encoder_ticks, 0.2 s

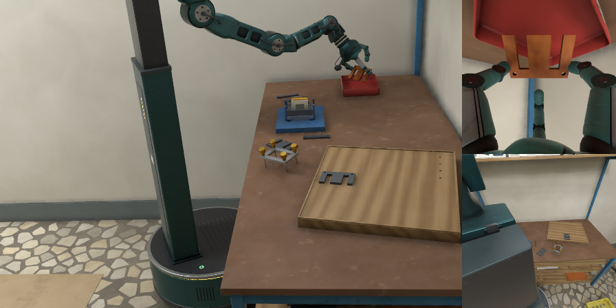R joints -6 54 49 -31 -78 -54, 788 38 111, 70 18 -69, 12 93 36, 78, tips 0 -61 152, 53 31 152, -18 10 147. Torso joints 569. Base. Camera -383 -1917 774, 24 88 -42, 95 -31 -10
1974,2661,2609,1691,1165,1436,78,0,-61,152,53,31,152,-18,10,147,569,0,0,2048

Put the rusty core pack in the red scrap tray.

1974,2660,2613,1691,1162,1434,63,0,-31,149,13,12,144,-16,9,146,570,0,0,2048
